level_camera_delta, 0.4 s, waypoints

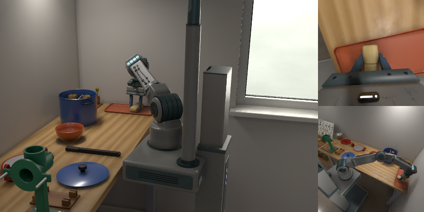R -130 711 2157, -7 98 -20, -94 0 34, 45. Base. Camera 1590, 0 31 95, 100 -1 0

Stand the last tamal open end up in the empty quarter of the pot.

R500483499500501500490
